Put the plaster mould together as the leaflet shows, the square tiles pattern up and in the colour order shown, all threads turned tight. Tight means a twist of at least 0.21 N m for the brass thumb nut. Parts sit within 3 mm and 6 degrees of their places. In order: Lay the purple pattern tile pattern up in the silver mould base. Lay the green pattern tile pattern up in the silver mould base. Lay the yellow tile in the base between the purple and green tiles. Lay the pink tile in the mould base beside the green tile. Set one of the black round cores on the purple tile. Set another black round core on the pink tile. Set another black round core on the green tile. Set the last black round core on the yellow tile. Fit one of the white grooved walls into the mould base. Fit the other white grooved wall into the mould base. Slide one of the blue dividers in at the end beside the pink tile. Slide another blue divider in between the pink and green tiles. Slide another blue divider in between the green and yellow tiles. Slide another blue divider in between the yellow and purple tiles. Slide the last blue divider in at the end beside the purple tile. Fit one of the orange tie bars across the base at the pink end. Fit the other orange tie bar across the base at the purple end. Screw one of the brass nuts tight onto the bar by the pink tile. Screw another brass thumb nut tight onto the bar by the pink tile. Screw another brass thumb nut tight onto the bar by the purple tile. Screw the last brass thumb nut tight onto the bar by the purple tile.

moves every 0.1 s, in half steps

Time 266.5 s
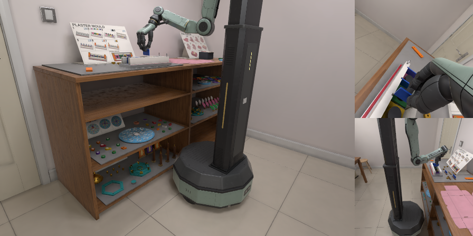C520 R446511608497600498428496431000t520547648i531565650m508565650r487552568e542477601

R500502500499498502500
R500506500496498502500
R500510500496500502500
R500512500
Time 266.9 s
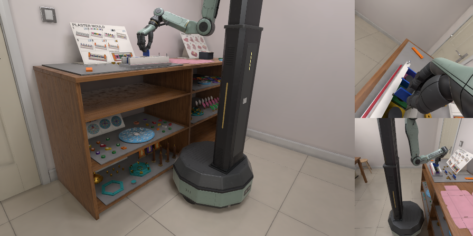C520 R446512608496600496429494430000t520547648i531565650m508565650r487552568e543477601

R500510500
R500506500
R500506500
R500506500
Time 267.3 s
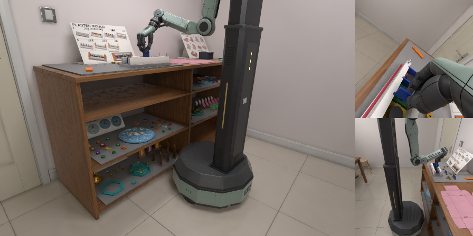C520 R446514608496600496429494430000t520547648i531565650m508565650r487552568e543477601

R500506500
hold
hold
hold
